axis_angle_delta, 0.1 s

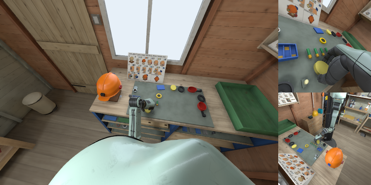R 373 -336 47, 0 0 -100, -8 -100 0, 50, tips 20 21 149, 30 90 150, 8 90 150, -13 50 71. Base. Head -36 52. Camera 91 -44 780, 50 -36 -78, -59 -81 0

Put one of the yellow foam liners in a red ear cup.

position: -1.5 -2.5 2.2; rotation: -0.01 -0.01 -1.00 2.6; gripper: 4.8; thumb: 0.0 0.1 0.0; index: 0.0 0.0 0.0; middle: 0.0 -0.1 0.0; ring: 0.0 -0.1 0.4
head: 0.1 0.0
